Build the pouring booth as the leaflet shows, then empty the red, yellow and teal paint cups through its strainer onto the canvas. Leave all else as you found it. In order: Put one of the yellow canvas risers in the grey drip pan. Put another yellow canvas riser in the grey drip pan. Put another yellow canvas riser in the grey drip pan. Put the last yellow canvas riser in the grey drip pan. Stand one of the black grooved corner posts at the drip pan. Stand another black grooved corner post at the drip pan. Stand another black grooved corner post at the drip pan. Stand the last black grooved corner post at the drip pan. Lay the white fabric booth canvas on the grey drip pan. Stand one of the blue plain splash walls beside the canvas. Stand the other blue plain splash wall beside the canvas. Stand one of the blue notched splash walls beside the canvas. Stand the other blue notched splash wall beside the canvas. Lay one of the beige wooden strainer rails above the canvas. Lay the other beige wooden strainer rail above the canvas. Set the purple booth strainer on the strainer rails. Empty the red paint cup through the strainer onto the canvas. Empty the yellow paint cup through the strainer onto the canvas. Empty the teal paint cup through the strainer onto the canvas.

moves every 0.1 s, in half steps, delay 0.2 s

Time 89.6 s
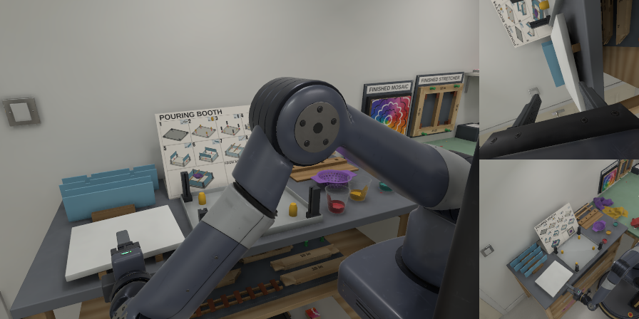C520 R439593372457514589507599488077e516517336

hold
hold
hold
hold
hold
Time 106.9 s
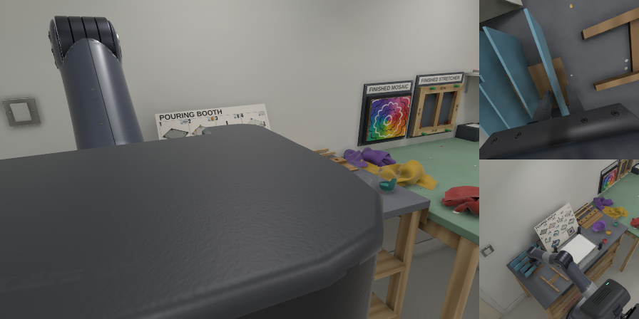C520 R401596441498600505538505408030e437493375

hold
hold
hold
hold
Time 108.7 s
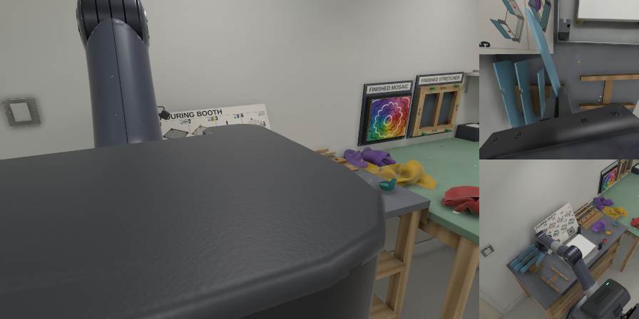C520 R427573451498600504565504424003e451486372

R603478523500466498500
R602484520500466498500
R601488516500466498500
R586492513500472498500
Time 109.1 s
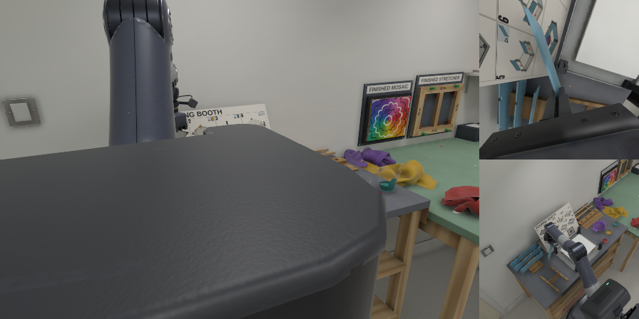C520 R449568457498600502582503443003e460486374

R573496507500476498500
R577498504500476498500
R587498504500472500500
R597498504500470500500
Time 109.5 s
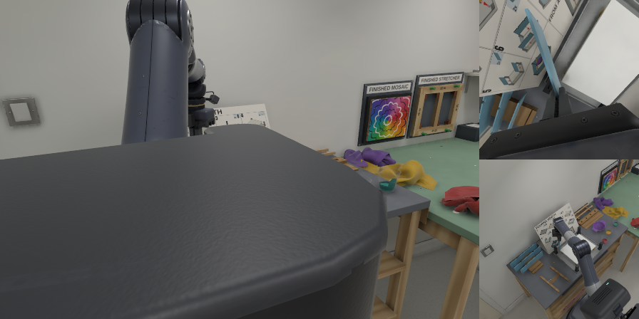C520 R467567460498600501592502462003e468487376

R602498501500468498500
R605498496500468498500
R605498492500468498500
R606498490500468498500
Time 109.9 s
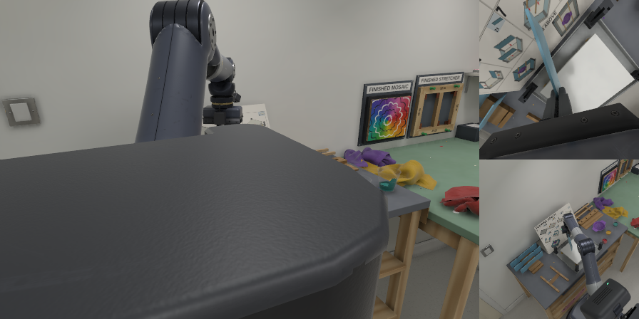C520 R489567461498600501599502484003e477489378

R606498488500468498500
R605498486500470498500
R603498483500470498500
R603498483500470498500
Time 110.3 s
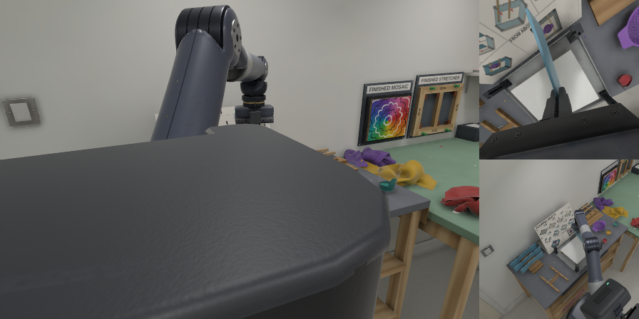C520 R512567459499600500600501508003e487491379

R597500486500470498500
R573508489500478498500
R545514493502486498500
R520510496
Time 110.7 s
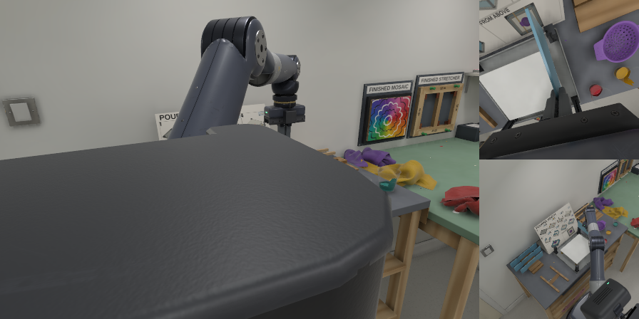C520 R533567455500600499595501530003e497496380

R505504497
hold
hold
hold
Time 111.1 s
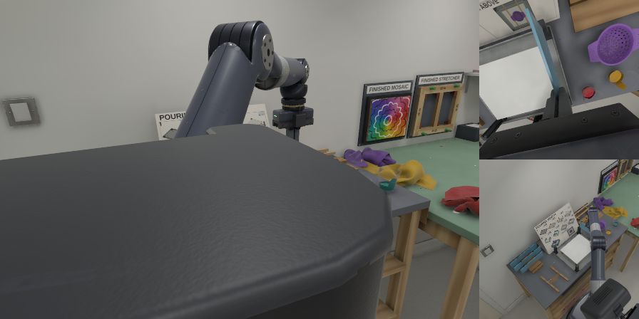C520 R538570455500600500594500534003e500497380

hold
R498498498
R496498499
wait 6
R500502498
R497510496
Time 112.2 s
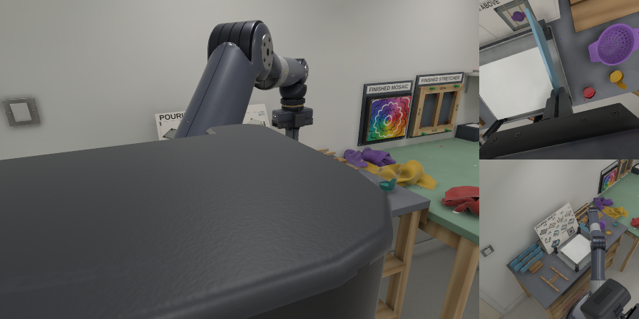C520 R537570455500600500594500534003e500497380

R497524496
R498534498
R500526498
hold
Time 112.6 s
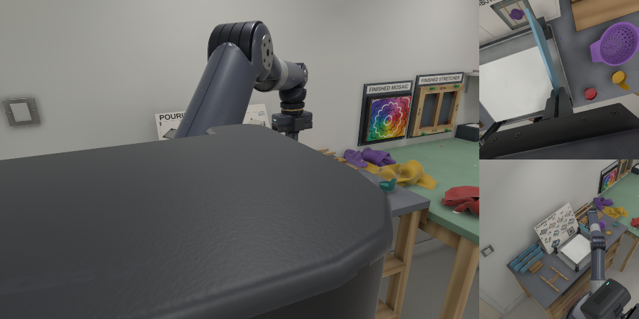C520 R537574455500600500594500534003e500497380

R500498498
hold
R500502498
R500520498
R500540498
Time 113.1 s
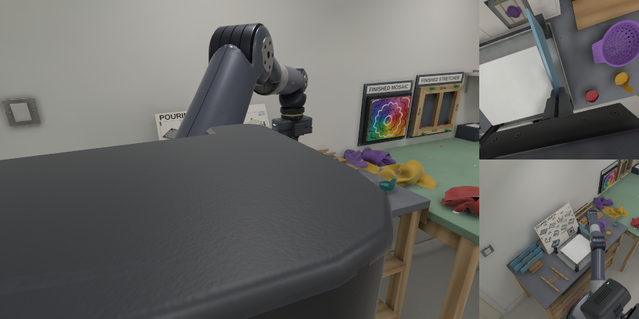C520 R537576455500600500594500534003e500498381

R500554498
R500558498
R500550498
R498534498
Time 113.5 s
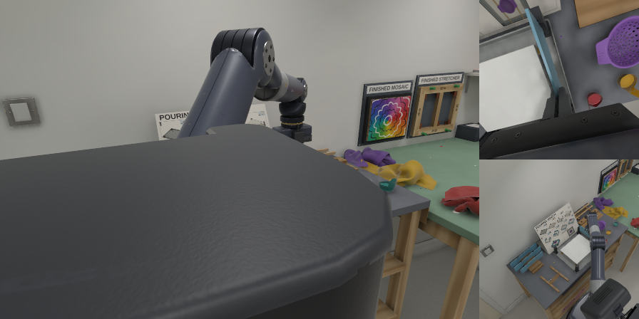C520 R537584455500600500594500534003e501500382

R498516498
hold
hold
R500500498500500500520
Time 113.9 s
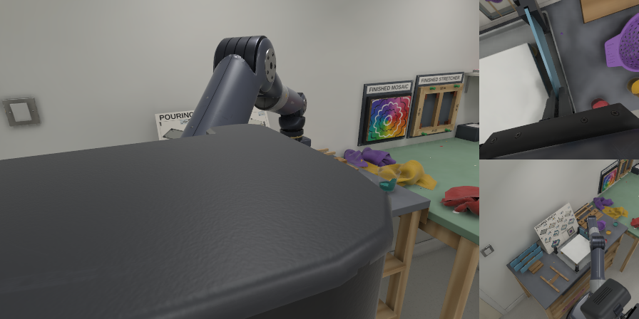C520 R537592455501600500594500534004e502503384

hold
hold
hold
hold
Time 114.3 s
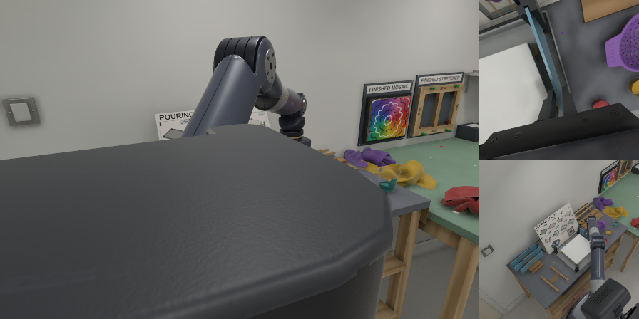C520 R537592455501600500594500534019e502503384

hold
R500484498
R500460498
R485440499500504500506
R463436498500510500500
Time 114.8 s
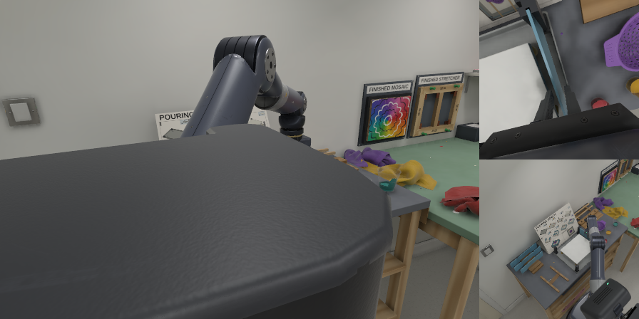C520 R537590455501600500594500534024e501502384

R436448497500518502500
R411474496500528502500
R395494497500532502500
R393500498500532502500
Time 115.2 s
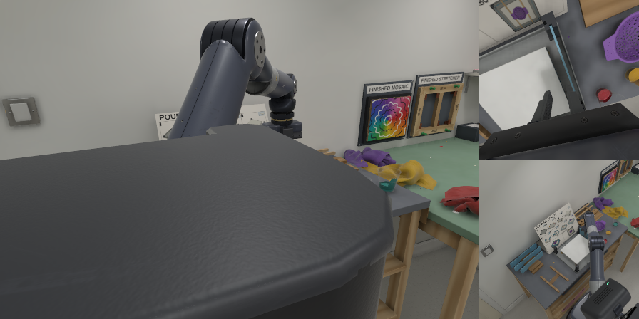C520 R527579455500600500597500524030e497496380

R393498498500532502500
R393498498500532502500
R393500498500534502500
R393502496500534502500
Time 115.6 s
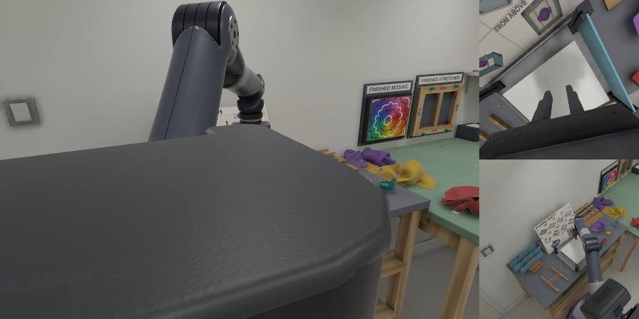C520 R504578455499600500600501500030e486490378

R395500497500532502500
R393498498500534502500
R403500498500532502500
R420500496502526502500
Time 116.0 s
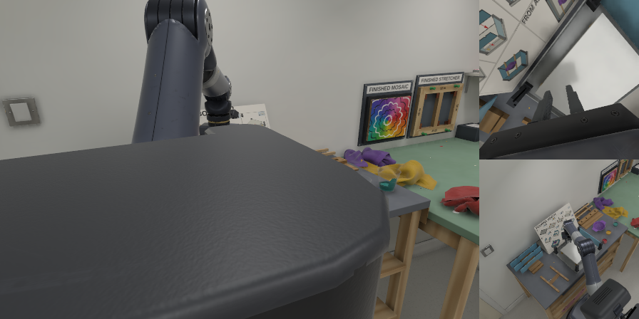C520 R480579455499600501597501475030e475487376

R426500497500522502500
R420498498500524502500
R410500498500528502500
R402500498500532502500
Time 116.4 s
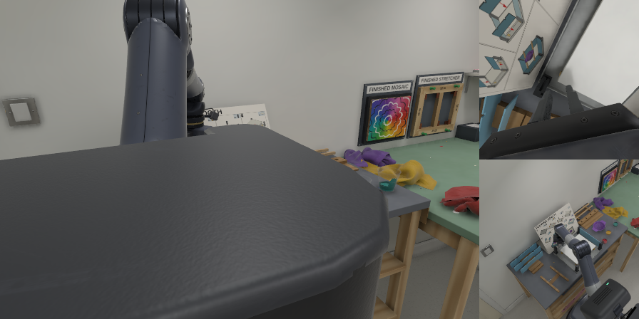C520 R462579454499600501590502456030e467486376

R395500497500532502500
R393500498502532502500
R395500497502534502500
R397498497501534504500
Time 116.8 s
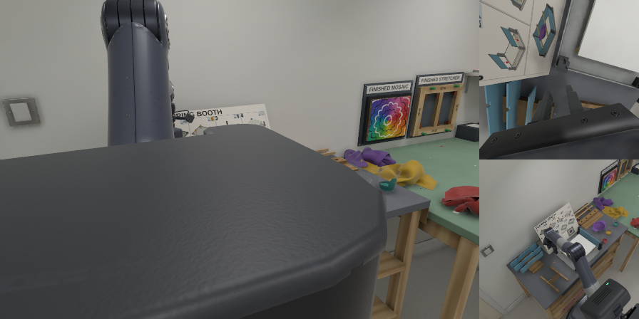C520 R440579454499600502577503436030e458488376

R397500497501532504500
R395500497500532502500
R398500499500532502500
R400500498500532502500
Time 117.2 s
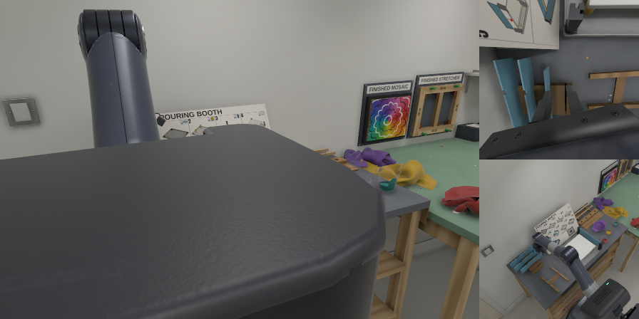C520 R417580454498600504558504419030e447491377

R418508497500528502500
R451520498500516502500
R479522498500508502500
R494510499
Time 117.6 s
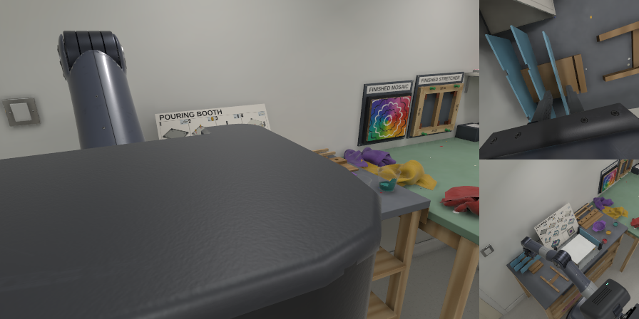C520 R397581454499600504540504408030e437498379

hold
hold
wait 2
R504498499
R506498499
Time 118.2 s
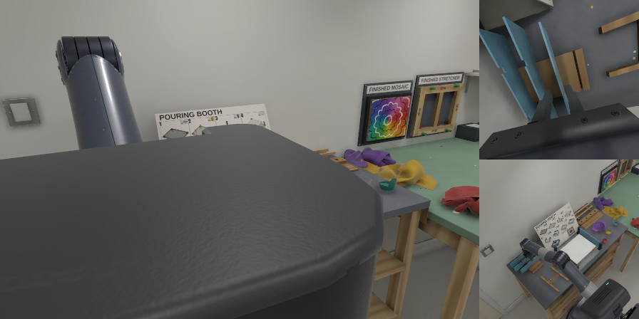C520 R395584454498600504538505407030e435500380

hold
hold
hold
R504514499
R504530497502500500500
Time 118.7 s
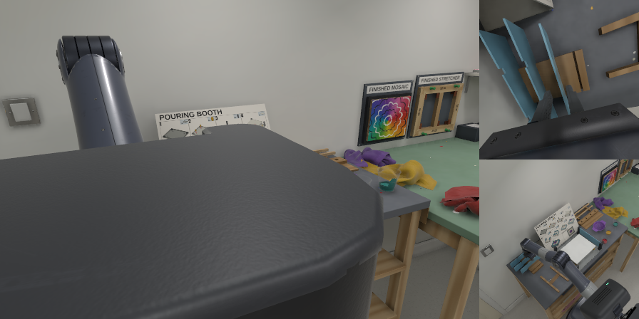C520 R396584454498600504538505407030e435500380

R504540497
R502542498
R502538500
R502530500
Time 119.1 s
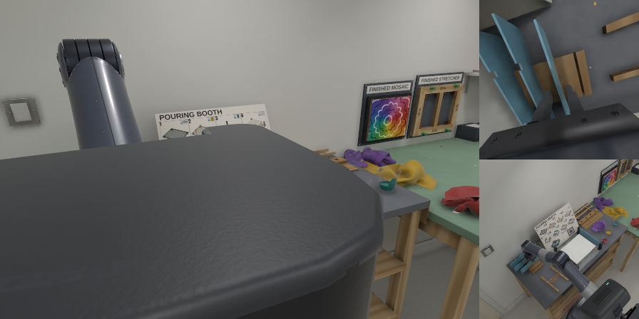C520 R396590454498600505538505408030e434501381

R502516498
hold
hold
R502498500500500500470
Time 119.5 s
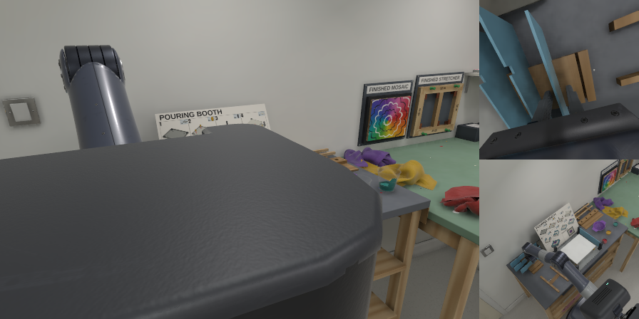C520 R396596454498600505538505408030e434504382

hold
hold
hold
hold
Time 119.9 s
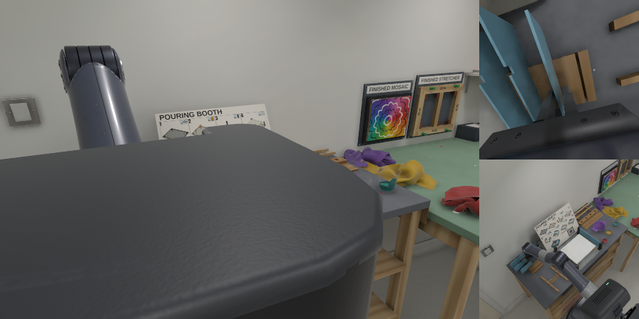C520 R396596454498600505538505408013e434504382

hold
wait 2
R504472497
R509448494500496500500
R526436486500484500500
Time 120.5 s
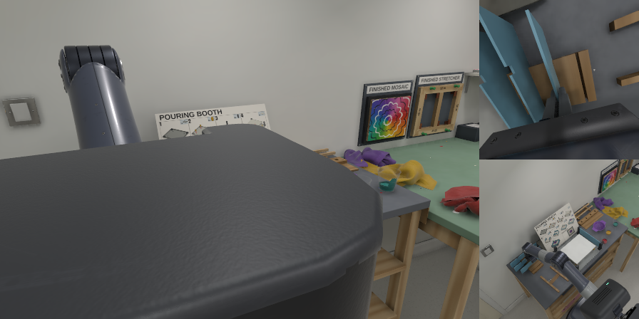C520 R396596454498600505538505408003e434504382

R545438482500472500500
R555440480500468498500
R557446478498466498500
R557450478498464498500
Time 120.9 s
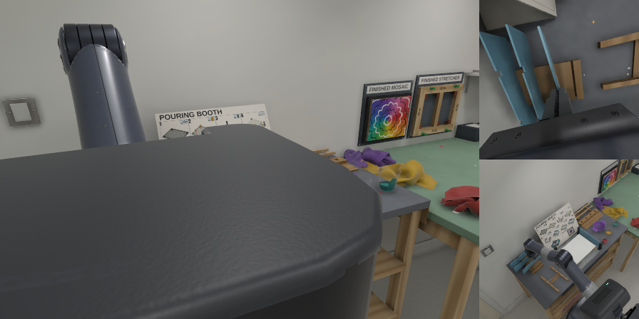C520 R402583451498600505551506414002e438496378

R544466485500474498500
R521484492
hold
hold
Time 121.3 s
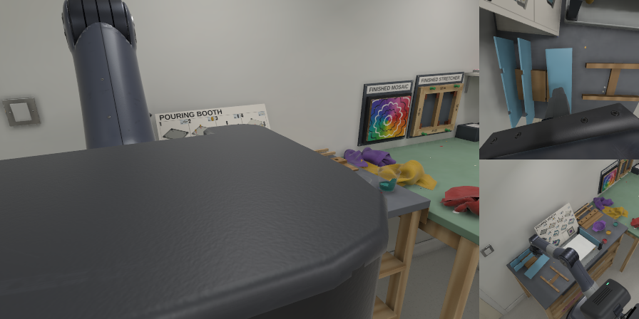C520 R412574448498600504568505427000e445488372

R505506505511504504540
R509514512524506507540
R512514516531508510540
R512512516533508511540
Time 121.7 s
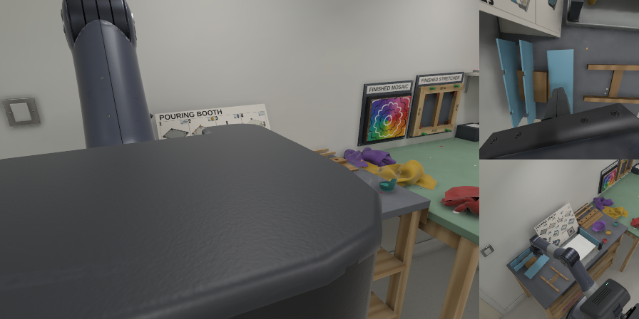C520 R413575449496599510567510426004e446487371

R513510512535508511540
R511506506535508513540
R511504504534506515540
R513506501534506517536
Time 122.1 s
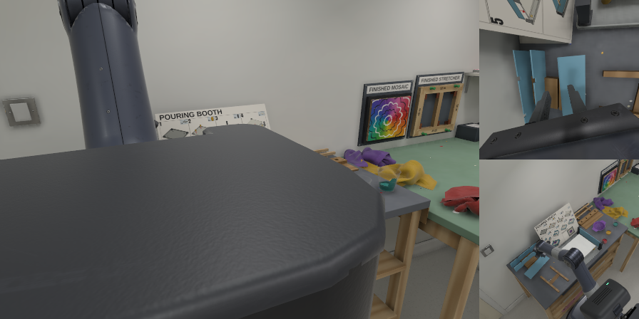C520 R415578452490593534560533428040e449481365

R512508500532506518500
R511510496533504520500
R513512493531504520500
R514514489529502521500
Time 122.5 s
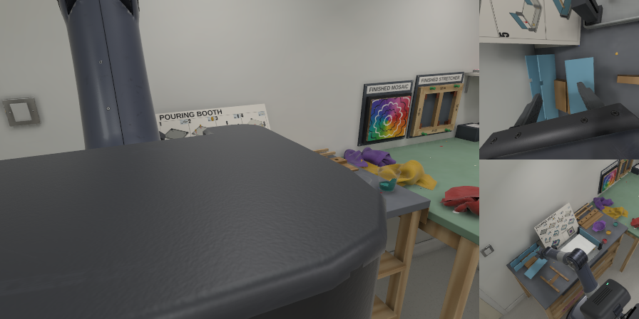C520 R417580452480580557552558436076e452477360

R511516485527502523500
R510518481525502523500
R512516477523500524500
R512514471522500526500
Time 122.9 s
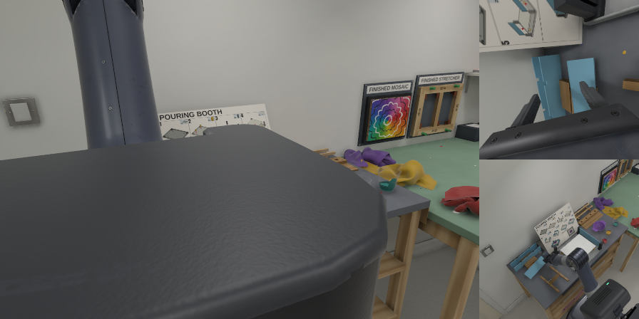C520 R420584449470562572539577450080e454477360

R510514467520498528500
R508516468518498527500
R501528484512500518500
R496536501506500507500
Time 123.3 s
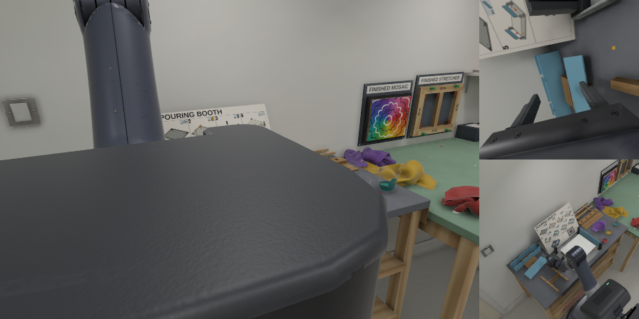C520 R422587443459543580523590463080e454481367

R497526505
hold
hold
hold
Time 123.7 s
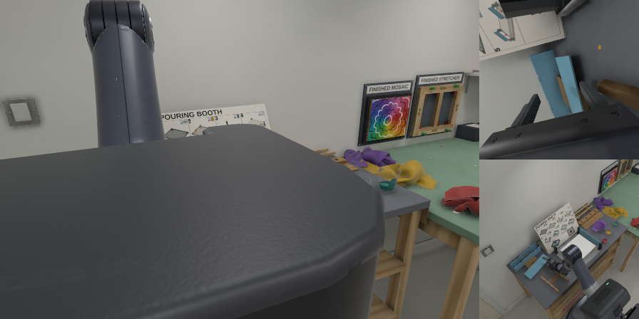C520 R421593442457538582518592466080e452488375

hold
R500498500
R498498500
R498498500
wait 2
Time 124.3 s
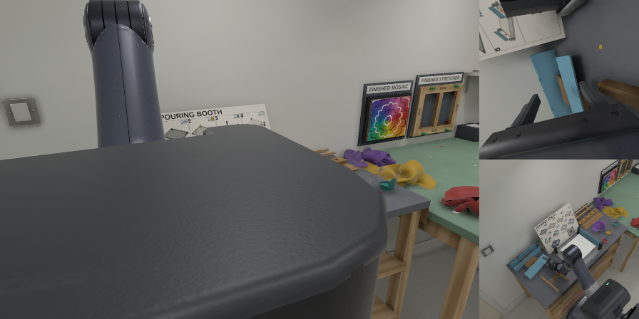C520 R421593442457538582518592466080e452488375

R496506509500500502500
R492514520
R488516523
R488512523
R488510523
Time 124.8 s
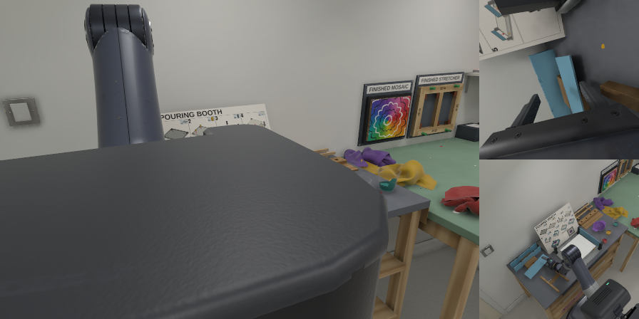C520 R420595445457538582517593467080e451490377

R490510522
R495504513
R498500502
hold
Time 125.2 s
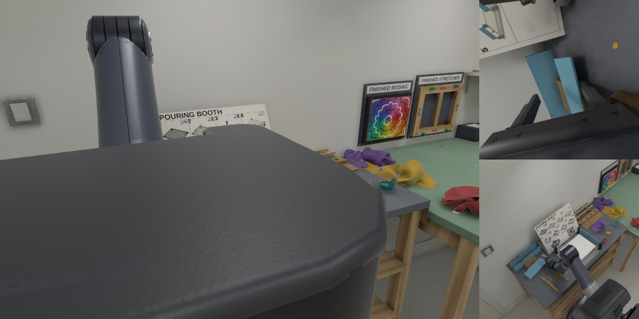C520 R417597450457538582517593467080e449493380

R502498498500500500460
R502498498500500500460
R502500500500500500460
R502500500500500500460
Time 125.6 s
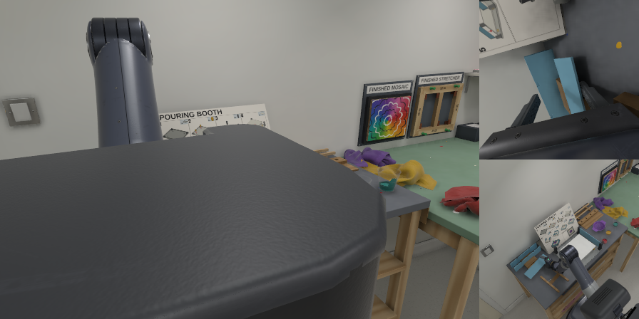C520 R417597450457538582517593467079e449494380

R502498500500500500460
R500498498500500500460
R500498498500500500460
R502498498500500500466
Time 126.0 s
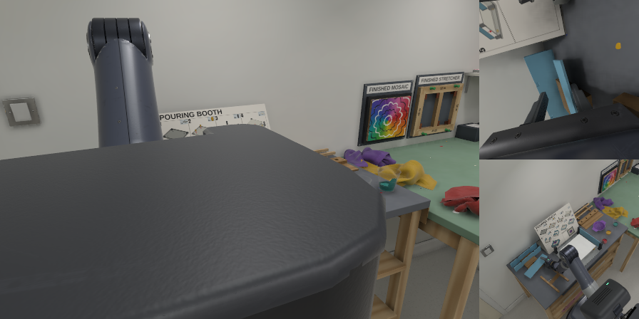C520 R417598450457538582518593466043e449494380

hold
hold
hold
hold
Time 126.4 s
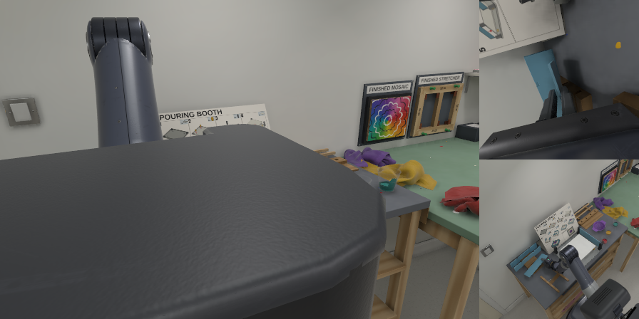C520 R417597450457538582518593466007e449494380

hold
hold
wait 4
R500472500
R500440502
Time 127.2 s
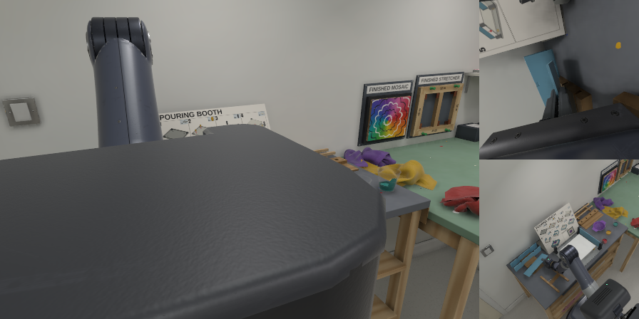C520 R417598450457538582518592466003e449494380

R503412504502498498500
R508400509503498493500
R520404516504500481500
R532414526506500470500
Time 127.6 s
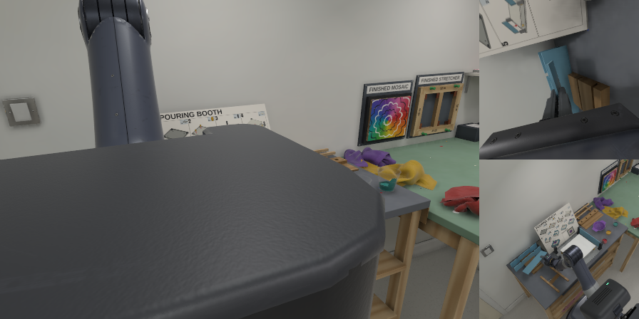C520 R417584451457538582520592467003e452486372

R539426529507500466500
R540434526505500464500
R539440522504500462500
R541444520502498463500
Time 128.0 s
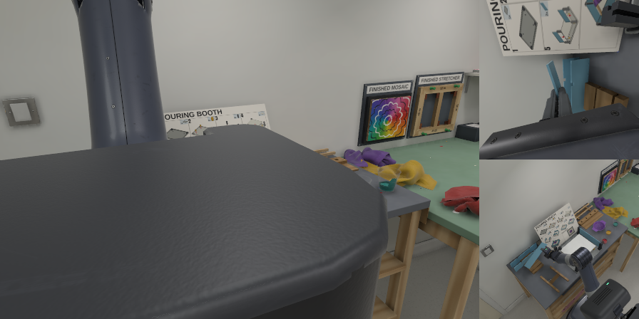C520 R424566457466544583540587471003e458475358

R543446518500496463500
R544448513499494464500
R540456508497494464500
R540464504493492467500
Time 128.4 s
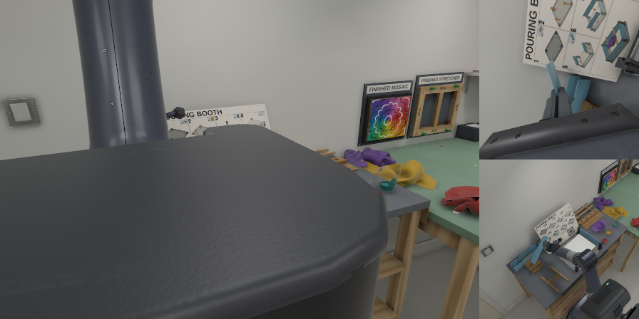C520 R433554461478551583564572473003e461471350

R539472502489490468500
R536480499487488468500
R534488495485486468500
R533496491484486471500
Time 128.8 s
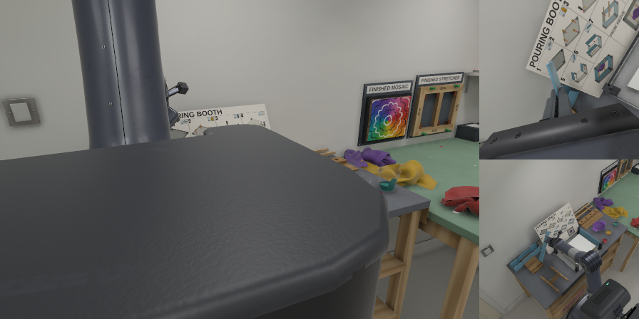C520 R441547462486561578582551474003e464469345

R531504490480486472500
R528510488478484474500
R524516487477482476500
R523520485477482478500
